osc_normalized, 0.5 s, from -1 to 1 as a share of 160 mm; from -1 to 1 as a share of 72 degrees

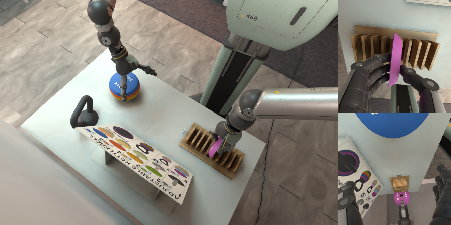R 368 -368 180, 10 46 -88, -97 23 1, 126, tips 0 -87 139, 23 84 140, 0 85 140, -23 84 140. L 430 34 137, 0 1 -100, -15 -99 -1, 12, tips 0 15 144, 23 -14 146, 0 -14 146, -23 -15 146. Base. Camera 761 -92 899, -42 -13 -90, -41 91 6

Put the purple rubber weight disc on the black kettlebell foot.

[0.183, 0.513, 0.221, 0.321, -0.070, 0.009, -1.00, 0.000, 0.000, 0.000, 0.000, 0.000, 0.000, 0.000, 0.000, 0.000, 0.000, 0.000, 0.000, 0.004, -0.002, 0.592, 0.000, 0.000, 0.000, 1.00, 0.000, 0.000, 0.000, 0.000, 0.000, 0.000, 0.000, 0.000, 0.000, 0.000, 0.000, 0.000, 0.000, 0.000, 0.000]
